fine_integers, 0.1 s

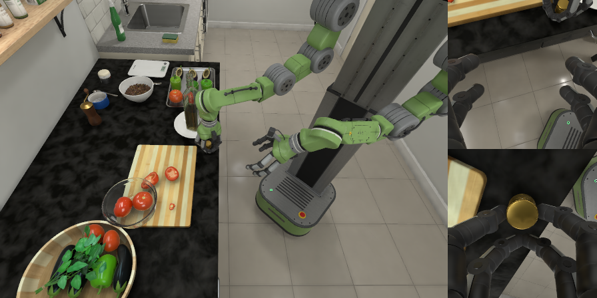R 538 -328 43, 1 0 -100, -95 31 0, 26, tips 18 -21 146, 18 21 146, -18 5 146, -18 -5 146. L 519 -108 168, 32 -59 -74, -88 -47 0, 89, tips 19 53 146, 18 -53 146, -18 -53 146, -18 53 146. Camera 940 115 791, -46 -41 -79, -70 71 4
53782,-32788,4291,-18394,25409,-33,2602,1838,-2076,14621,1842,2126,14601,-1842,495,14584,-1842,-532,14593,51915,-10832,16763,22527,-13549,8708,8933,1852,5266,14645,1842,-5267,14627,-1842,-5269,14619,-1842,5300,14642

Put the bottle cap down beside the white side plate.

53612,-32743,2690,-18407,25425,-21,1108,1838,-85,13822,2042,-663,13360,-1842,-2048,12989,-1842,2061,12998,51906,-10848,16744,22547,-13559,8697,8929,1851,5282,14643,1842,-5327,14619,-1842,-5300,14617,-1842,5330,14640
